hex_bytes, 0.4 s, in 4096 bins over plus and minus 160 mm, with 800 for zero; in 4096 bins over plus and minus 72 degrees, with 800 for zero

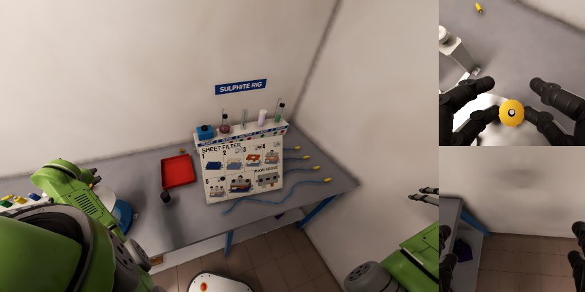R 680 461 174, 53 82 22, 39 0 -92, 126, tips 18 -74 147, 18 74 147, -18 74 147, -18 -74 147. L -556 554 340, -44 80 41, 68 0 73, 37, tips 18 27 147, 18 -27 147, -18 -19 147, -18 19 147. Base. Camera 1580, 0 70 71, 100 0 0

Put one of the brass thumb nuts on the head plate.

8008008008008008000008008008008008008008008008008008008007F280B811800800800B358008008008008008008007328578008C784C800800800
